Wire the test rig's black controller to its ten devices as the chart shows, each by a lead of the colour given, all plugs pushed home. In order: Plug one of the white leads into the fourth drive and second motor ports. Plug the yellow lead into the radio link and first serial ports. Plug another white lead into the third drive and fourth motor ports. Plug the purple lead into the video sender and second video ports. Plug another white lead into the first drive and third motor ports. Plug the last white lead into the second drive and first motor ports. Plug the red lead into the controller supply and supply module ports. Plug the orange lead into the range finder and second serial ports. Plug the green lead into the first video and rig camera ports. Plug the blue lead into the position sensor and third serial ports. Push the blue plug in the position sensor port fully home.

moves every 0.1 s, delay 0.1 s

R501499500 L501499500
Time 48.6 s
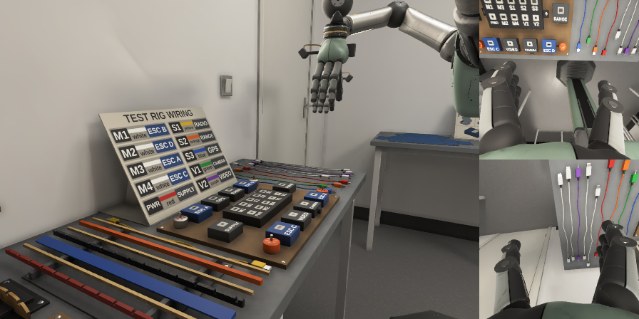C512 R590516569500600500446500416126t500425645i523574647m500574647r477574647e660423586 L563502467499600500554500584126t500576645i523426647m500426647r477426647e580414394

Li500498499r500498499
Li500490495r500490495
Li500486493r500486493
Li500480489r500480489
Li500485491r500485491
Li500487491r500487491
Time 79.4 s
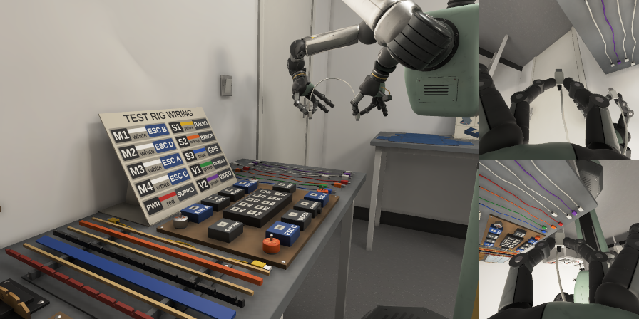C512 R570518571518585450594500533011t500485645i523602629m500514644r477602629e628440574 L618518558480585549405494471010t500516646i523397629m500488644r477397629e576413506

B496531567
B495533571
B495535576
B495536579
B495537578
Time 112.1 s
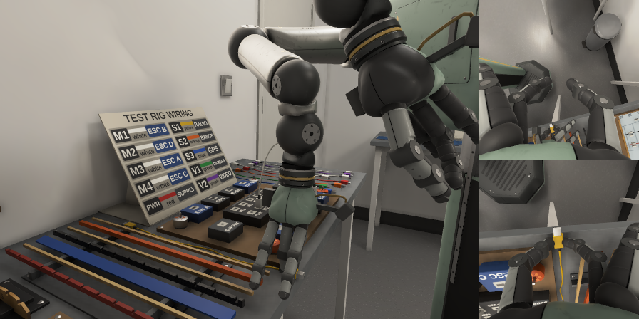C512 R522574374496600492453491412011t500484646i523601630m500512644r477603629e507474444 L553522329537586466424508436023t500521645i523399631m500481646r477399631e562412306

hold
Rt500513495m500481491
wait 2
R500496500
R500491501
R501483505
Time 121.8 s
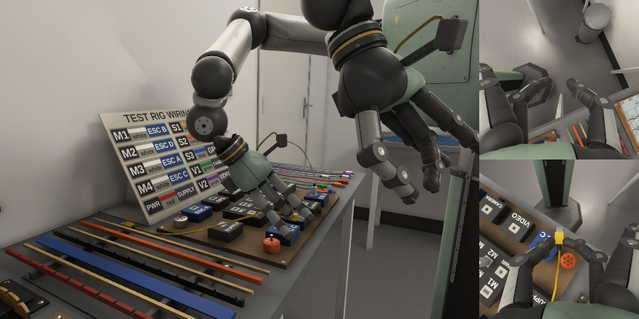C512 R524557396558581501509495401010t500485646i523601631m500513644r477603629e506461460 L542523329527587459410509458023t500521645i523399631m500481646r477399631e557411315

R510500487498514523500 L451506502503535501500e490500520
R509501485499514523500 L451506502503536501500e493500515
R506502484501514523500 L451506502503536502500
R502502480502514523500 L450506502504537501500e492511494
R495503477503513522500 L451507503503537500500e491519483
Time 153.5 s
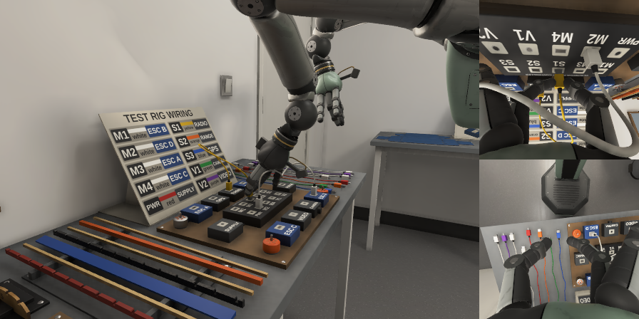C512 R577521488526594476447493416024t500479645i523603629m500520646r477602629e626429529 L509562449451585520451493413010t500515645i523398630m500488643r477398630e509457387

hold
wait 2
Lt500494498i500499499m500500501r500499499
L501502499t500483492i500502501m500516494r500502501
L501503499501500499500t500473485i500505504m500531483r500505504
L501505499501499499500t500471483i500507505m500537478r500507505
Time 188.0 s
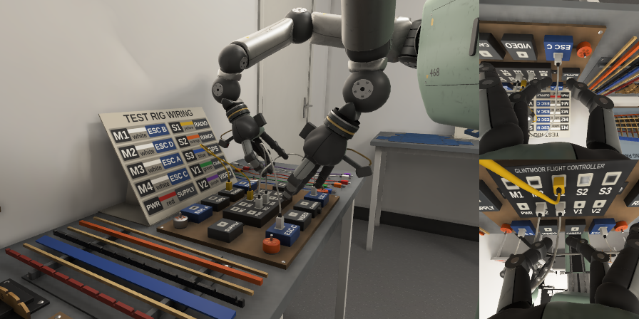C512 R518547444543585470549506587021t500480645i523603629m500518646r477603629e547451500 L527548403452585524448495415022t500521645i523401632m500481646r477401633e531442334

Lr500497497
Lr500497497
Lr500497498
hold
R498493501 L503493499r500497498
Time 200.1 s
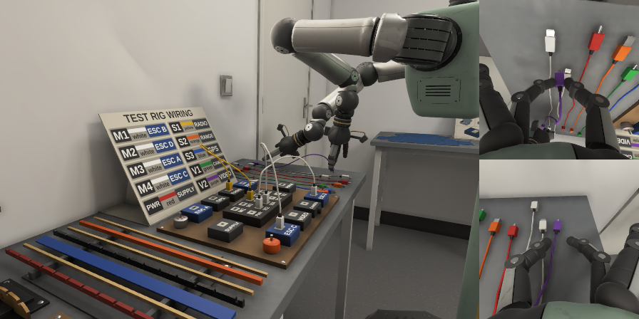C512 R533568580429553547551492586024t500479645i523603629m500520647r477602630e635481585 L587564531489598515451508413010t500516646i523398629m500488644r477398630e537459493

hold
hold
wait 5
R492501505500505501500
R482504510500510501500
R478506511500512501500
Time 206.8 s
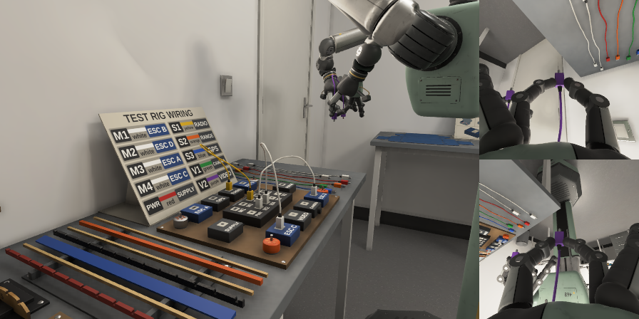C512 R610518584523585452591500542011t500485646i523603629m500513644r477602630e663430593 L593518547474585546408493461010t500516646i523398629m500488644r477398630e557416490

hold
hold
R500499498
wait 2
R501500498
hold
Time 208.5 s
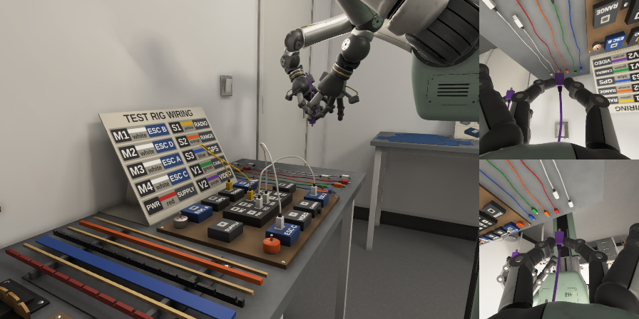C512 R563519535535585461574500567011t500485646i523603629m500513644r477602630e611430560 L557518495462585537423493436010t500516646i523398629m500488644r477398630e539416430

B487558575
B488555572
B489552567
B490546560
B492538550
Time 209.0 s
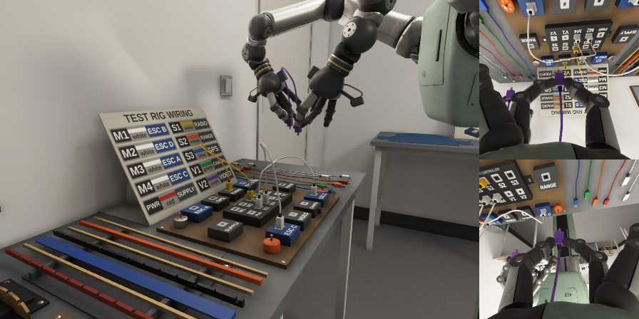C512 R534519481545585472554499584011t500485646i523603629m500513644r477602630e574430518 L538518440453585526443493418010t500516646i523398629m500488644r477398630e538416374

B494529539
B496521527
B498511514
hold
hold
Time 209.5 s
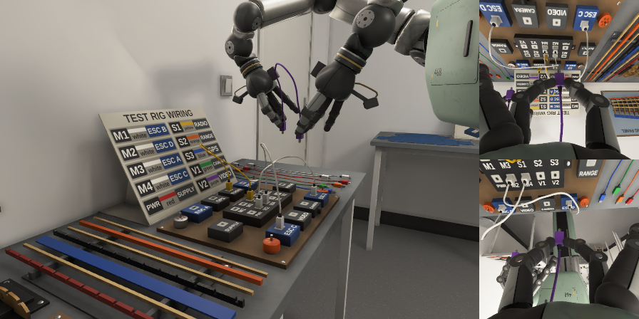C512 R528518461547585476547499588011t500485646i523603629m500513644r477602630e564430502 L536518422451585522450493414010t500516646i523398629m500488644r477398630e541416356

hold
hold
hold
hold
hold
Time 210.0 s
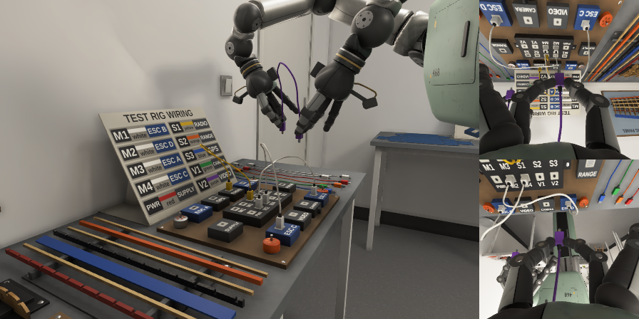C512 R528519462547585475547500588011t500485646i523603629m500513644r477602630e564430502 L536518423451585521450493414010t500516646i523398629m500488644r477398630e541416355

hold
hold
hold
R499504499499501501500 L499505500
R497510498498501502500 L497512501500501500500
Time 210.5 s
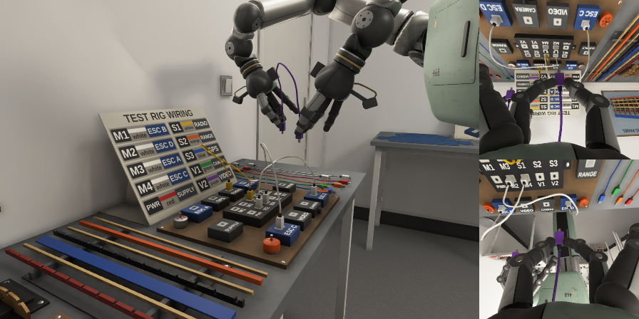C512 R528519463546585475547500588011t500485646i523603629m500513644r477602630e564430502 L536518423451585522450493414010t500516646i523398629m500488644r477398630e541416355

R496520499498501502500 L497521501500502500500
R497528499498501501500 L498529501
R499536499 L500537500
R500541499 L501542500e486529521
R501543499 L502543499e487531520
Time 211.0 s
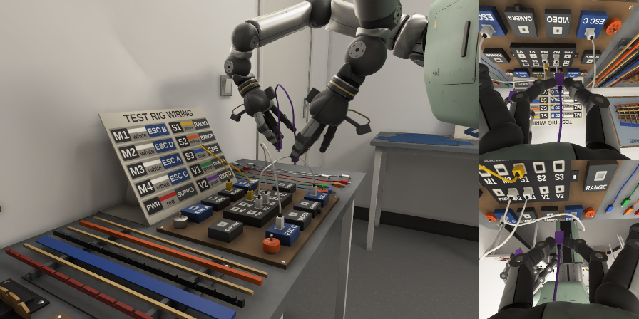C512 R526534462545585472548503587011t500485646i523603629m500513644r477602630e562439505 L534534424452585522449493415010t500516646i523398629m500488644r477398630e535426361

R502542499 L502541499e488533517
R502538499 L501538499e489532512
R501532499 L501532499e492528510
R501524499 L502524498
R502517499 L502517499
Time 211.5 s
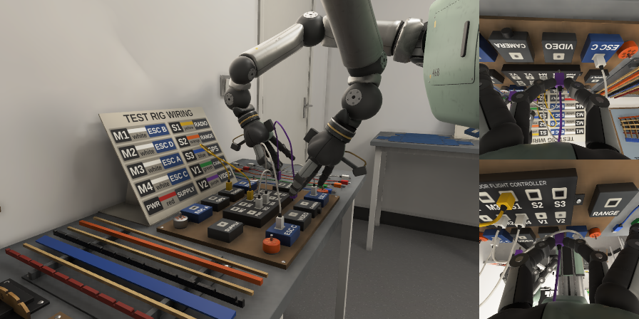C512 R526555462545585472548503587011t500485646i523603629m500513644r477602630e557452505 L534555424452585522449493415010t500516646i523398629m500488644r477398630e530442371

R501508499 L502508499
hold
R501498499500500501500 L501499499
hold
R501499500
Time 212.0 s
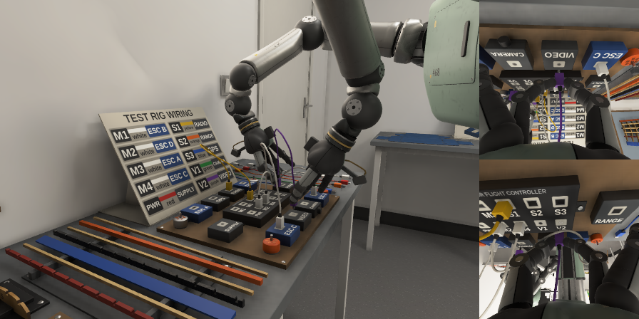C512 R526558462544585472548504587011t500485646i523603629m500513644r477602630e556455505 L534558424452585522448493415010t500516646i523398629m500488644r477398630e529446372

hold
hold
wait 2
R502502500 L501503499
R502506501499500500500 L501506499500500501500
R502507501 L500507499
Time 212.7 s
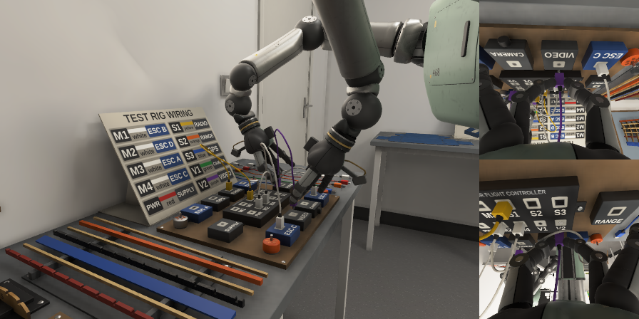C512 R526558462544585472548504587011t500485646i523603629m500513644r477602630e556455506 L534559423452585522448493415010t500516646i523398629m500488644r477398630e529447372

R502506501 L500506500
R502505500 L501505500
R502504499 L501504499
R501503499 L501503499
R501504499 L501503500
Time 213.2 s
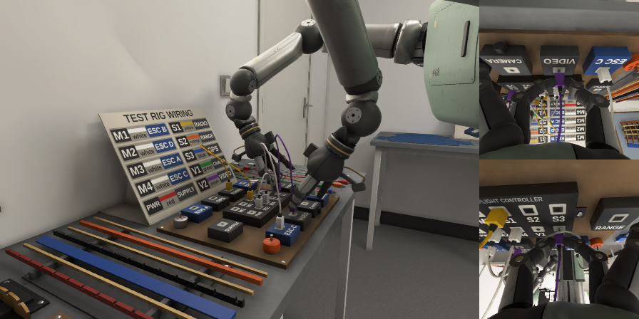C512 R526562463544585471548505587010t500485646i523603629m500513644r477602630e556458506 L534562424451584522449492415010t500516646i523398629m500488644r477398630e528450374

L500503500
Re499507501
hold
hold
hold
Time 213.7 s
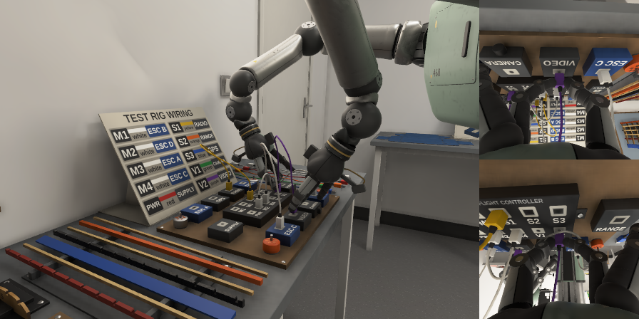C512 R526562463544585471549505587010t500485646i523603629m500513644r477602630e556459506 L534563424451584522448492415010t500516646i523398629m500489643r477398630e528451374

hold
hold
Rt500512495i500498502m500490497r500499501 Lt500487495i500502502m500509498r500501500
R502502499t500522489i500494505m500475488r500496504 Lt500477489i500504504m500523489r500503503
Rt500531482m500463477r500494505 Lt500469482i500506505m500535478r500506505
Ri500494505r500493506 L500502500i500506505m500536477r500506505
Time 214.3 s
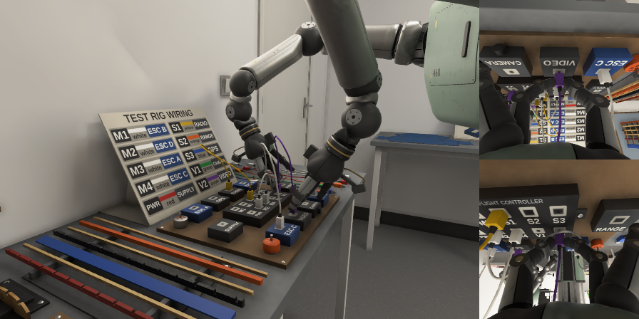C512 R526562463544585471549505587010t500486645i523601631m500514644r477601631e556459506 L534563424451584522448492415010t500515645i523399630m500488644r477401633e528451374

R502503499t500529483i500494505r500494505 L500503500t500471483i500506505r500507505
R502504499i500493505r500494505 L500504499i500507505m500537477
R502506499i500493505r500494504 L500506499501500500500t500472484i500507505r500504503
R502508499i500493504 L499507500i500506504r500505503
R503509499i500493504r500497502 L499509500501500499500i500506504
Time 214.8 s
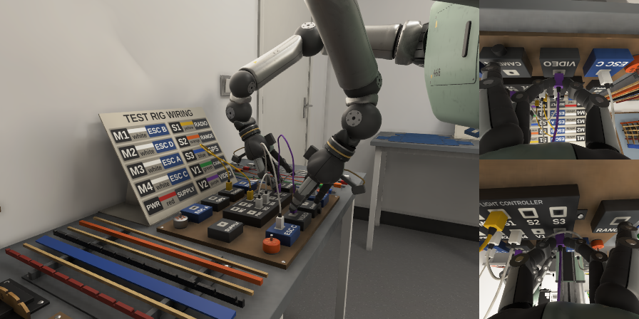C512 R526563463544585471549505587009t500487644i523591638m500514644r477591638e556460506 L534563424450584523448493415009t500514644i523409638m500487644r477409639e528451373

R503510499i500494503r500495503 L499510500
R502508498i500494503 L499508500501500499500t500471484m500536478r500503502
R503507499 Li500504502r500503502
R503507499i500494503r500498501
L499507501i500504502r500501500
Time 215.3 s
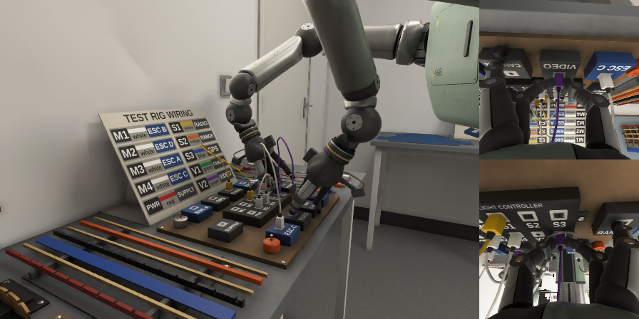C512 R526564463544585472549504587009t500488644i523585642m500514644r477585642e555461505 L534564423452584525448496414009t500514644i523411640m500487644r477415642e527453370

Ri500494503r500498501 Li500506504r500499499
Li500507504r500500499
Lr500502501
Ri500494503r500498501 Li500505503r500504502
Li500506504r500505502
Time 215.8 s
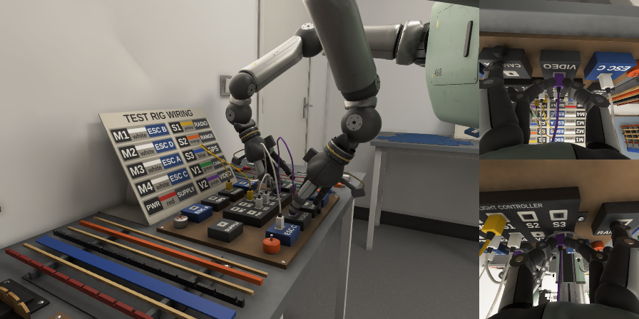C512 R526564463544585472549504587009t500488644i523583643m500514644r477583643e555461505 L534564423452584525448496414009t500514644i523411640m500487644r477418643e527453370

R503506499t500525486i500497501m500466481r500500499 L499506501t500484493i500503502m500520491r500501500
R503504499t500512494i500505497m500480492r500509494 L499504501t500501500i500501500m500501500r500497499
R503503499t500497499i500511494m500499500r500514492 L499502501i500499499m500500501
R503501499t500491501i500518488m500506503r500517489 L499501501i500501500r500498499
R503499499t500491501i500515489m500507503r500512491 L500498501t500500499i500501501m500500499
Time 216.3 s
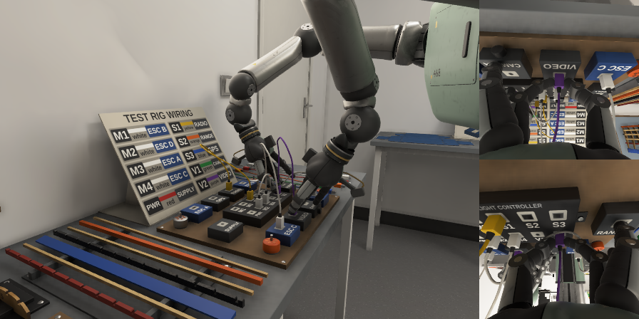C512 R526565463544585472549504587013t500485644i523591638m500515645r477593637e556461505 L534565424452584525448496415013t500516645i523410638m500485645r477417643e527453370

R502497499t500492501m500506502r500508494 L501497500m500500499
R501494499t500497500m500502500 L503495499t500502499m500498499e502494505
R500491500t500499500 L505491497t500502500i500502501
R498484501 L507483496i500501500
R496476502 L508475495t500502500i500497498m500499500r500495497
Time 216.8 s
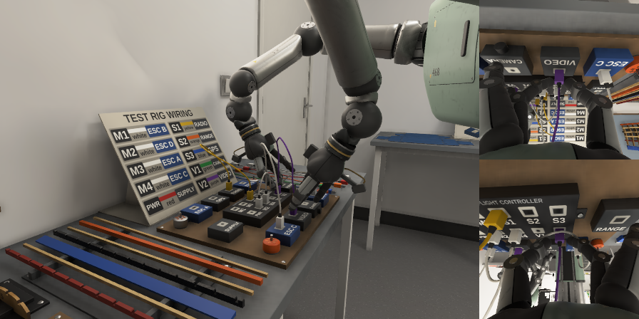C512 R526562463544585471548504587025t500478645i523602629m500520647r477602629e556459506 L535561423452584524448495415017t500518644i523412640m500484644r477417643e528450372

R494467503 L509466494t500503500i500491494m500498501r500488493
R491460505 L510459494i500489492m500498502r500487491
R490455506 L509453495i500491493m500498502r500488491e514459486
R489451506 L508449495499500500500i500494495m500498501r500491493
R491452504500499500500 L508451496499499499500
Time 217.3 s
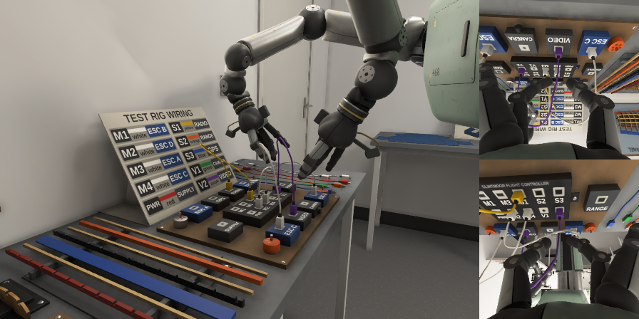C512 R521541466544585471549505587025t500478645i523602629m500520647r477602629e558447505 L539540421452584524448495415022t500521644i523400632m500481646r477403633e533433368

R493457501501498502500 L507455497498498496500i500498498r500497497
R499467496503495504500 L506465499497496492500r500499499
R506480490506492508500 L505476501495494488500
R508492487507488512500 L505486504494492484500
R507501486508485515500 L504493506494490480500
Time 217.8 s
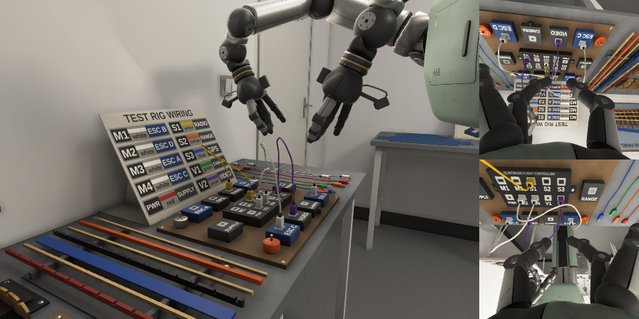C512 R520524464538591480540503592025t500478645i523602629m500520647r477602629e561433501 L542521420462591516454497411023t500521644i523398630m500480646r477398629e539418354

R499504489509484518500 L504497506494489478500e493510494
R486501495508484519500 L503499505494488477500e492512498
R475497503506484519500 L503500505495488476500e490517499
R467495510505485519500 L503500505496488475500e488520498
R462492514504487518500 L503500505497487475500
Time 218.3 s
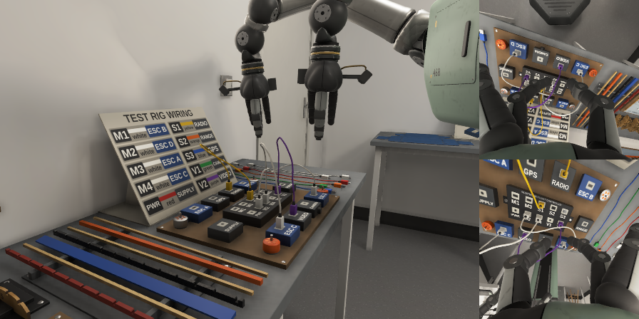C512 R510524464504600502508497600025t500478645i523602629m500520647r477602629e566425500 L545520423508600501476503403023t500521644i523398629m500480646r477398629e534426351

R460491516503488517500e502501505 L504500505498487476500
R462491516502489515500e501507510 L504500504499488476500
R469493514501491512500 L504500503500488477500
R480495509501495508500 L503501503501489480500
R492497504500498504500 L503501502501491483500
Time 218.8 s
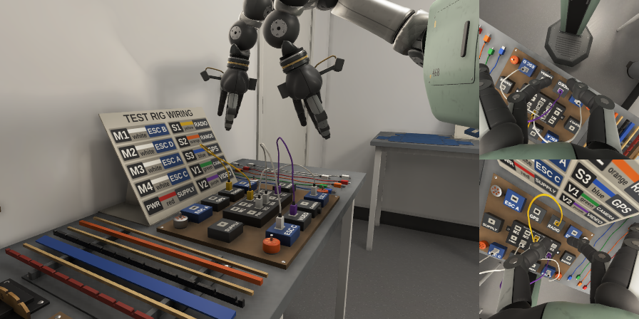C512 R492520471481598505491494599025t500478645i523602629m500520647r477603629e567426503 L547520425546589505499506400023t500521644i523398629m500480646r477398629e529436348

L503500501501494488500
R502499499500500500500 L502499500501497495500
hold
hold
hold
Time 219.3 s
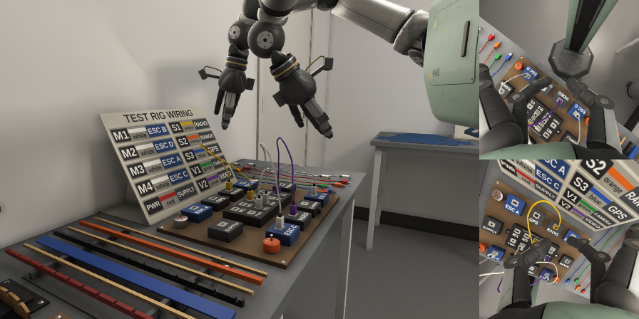C512 R491520472479598505491493599025t500478645i523602629m500520647r477602629e568426504 L548520426557581510507507401023t500521644i523398629m500480646r477398629e527443345

B501498497
B502493488
B504485475
L502500503 B507477462
L502500505499500500500 B509471451
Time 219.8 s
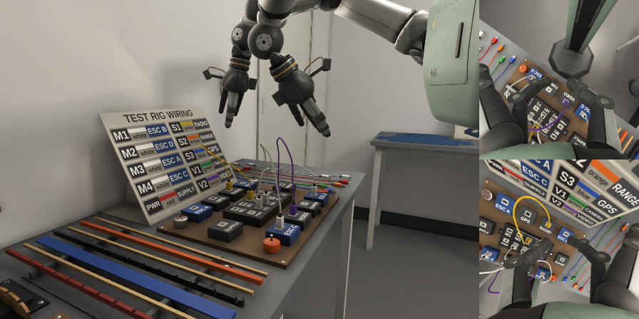C512 R494520482480598506496493600025t500478645i523602629m500520647r477602629e571426510 L548520433558581507502508400023t500521644i523398629m500480646r477398629e524443353

B510465441
B511460434
L503499500 B512457429
B512455425
B512455425
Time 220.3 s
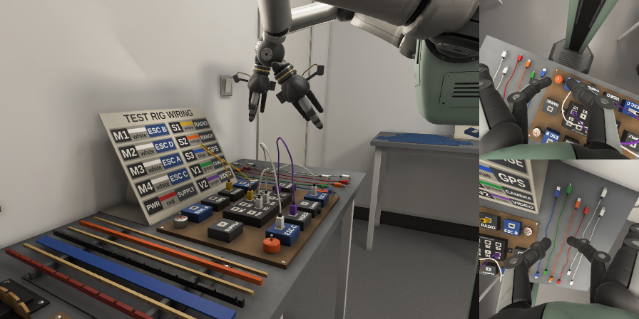C512 R516520537482598510520493598025t500478645i523602629m500520647r477602629e596426543 L558520477558581493478507403023t500521644i523398629m500480646r477398629e515443400

B512456427
B511459431
B510464438
B509470448
B507475458
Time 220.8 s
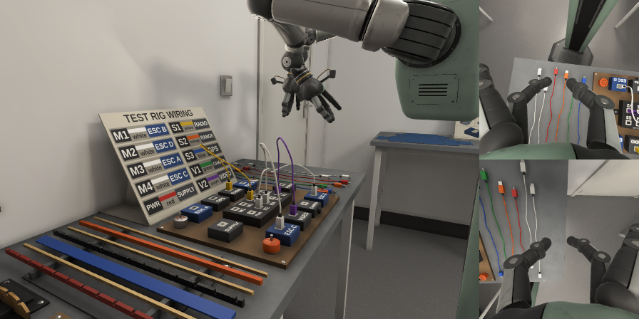C512 R555520588485598514544494590025t500478645i523602629m500520647r477603629e634426572 L580520518554581478454506411023t500521644i523398629m500480646r477398629e518443456

B505482470
B503491484
hold
hold
hold
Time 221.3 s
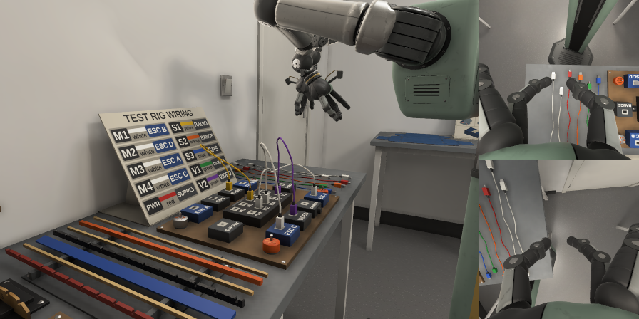C512 R568520599486598516551494586025t500478645i523602629m500520647r477602629e649426580 L588520529552581474447506415023t500521644i523398629m500480646r477398629e523443476

hold
hold
hold
hold
hold
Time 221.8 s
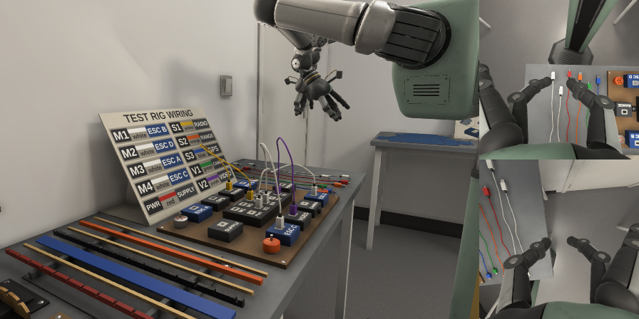C512 R568520599486598516551494586025t500478645i523602629m500520647r477603629e649426580 L587520529552581474448506415023t500521644i523398629m500480646r477398629e523443476

R497510500503500504500 L500511501499500497500
R493522502506499509500 L500525506497500494500
R491533505507499513500 L500536510495500491500
R489537506509499516500e512531520 L500542512494500490500
R487542505510498518500e512541522 L500546511493500489500
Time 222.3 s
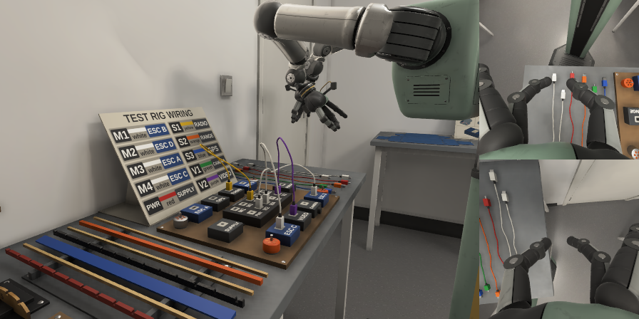C512 R564531601472593524551493586025t500478645i523602629m500520647r477603629e652431584 L587532531560574470448507415023t500521644i523398629m500480646r477398629e524451480

R486543505510498519500e512549522 L500548511494500489500
R487542505510498519500e512552519 L500547511494500489500
R487539505510499518500 L500545510495499490500
R490533504509499515500 L501540507496499493500
R492526502507499512500 L500535504498500495500
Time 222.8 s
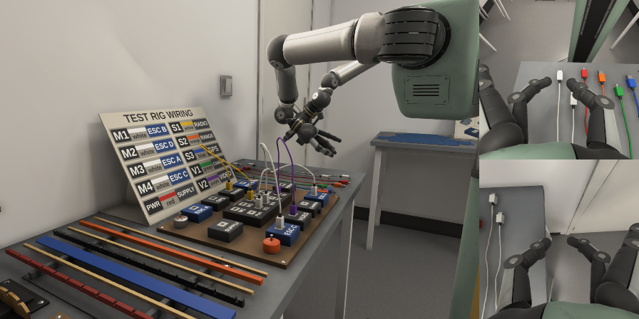C512 R556553605445574538550493586025t500478645i523602629m500520647r477603629e657455594 L587557538573556462450507414023t500521644i523398629m500480646r477398629e535470495

R496514501504500507500 L500527501
R499504500502500503500 L500518499500500499500
L500509498
hold
hold
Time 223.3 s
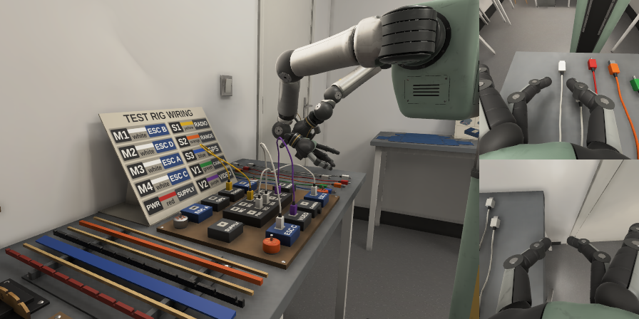C512 R555558606439567542551492586025t500478645i523602629m500520647r477603629e658463595 L588568539575553461450507414023t500521644i523398629m500480646r477398629e543480501

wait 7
R500498499
hold
hold
hold
L510503493
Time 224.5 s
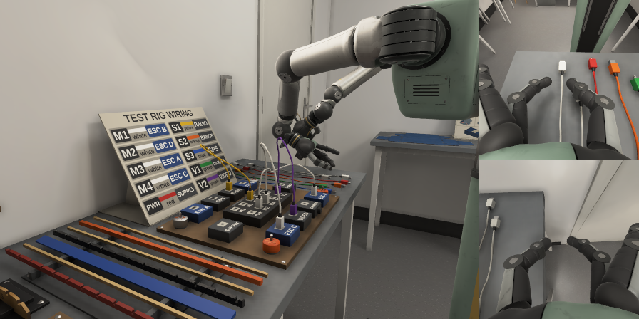C512 R555558606439567542551493586025t500478645i523602629m500520647r477603629e658462595 L587568539575553461450507414023t500521644i523398629m500480646r477398629e542480501

L519507487500499500500
L522508484
L519507485500499500500
L514508490
L507510494
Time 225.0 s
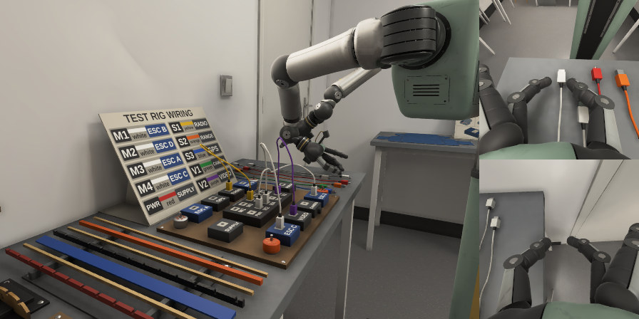C512 R555558606439567542551493586025t500478645i523602629m500520647r477603629e658462595 L596572534576553461451507413023t500521644i523398629m500480646r477398629e538484497

L503508497
L501505498
L500502499
hold
hold
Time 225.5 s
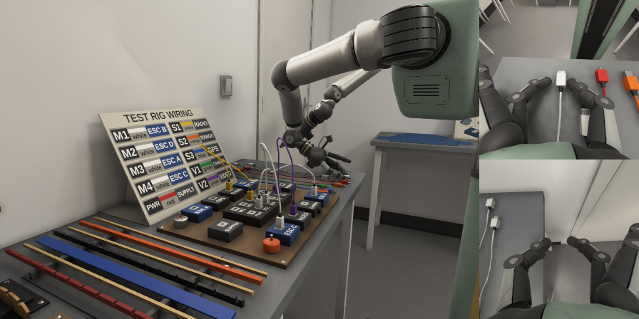C512 R555558606439567542551493586025t500478645i523602629m500520647r477603629e658462595 L598575532576553462451507413023t500521644i523398629m500480646r477398629e538487496

Lt500501501
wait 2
Lm500513497
Lt500492500m500516494
Lt500479495m500516494
Lm500515492
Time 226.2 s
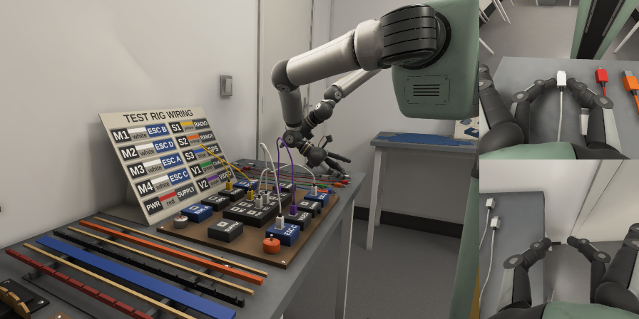C512 R555558606439567542551493586025t500478645i523602629m500520647r477603629e658463595 L597575532576553461451507413012t500520645i523398629m500490643r477397629e539487496

Lm500515492
R500499499 Lt500485495
Lm500518491
hold
hold
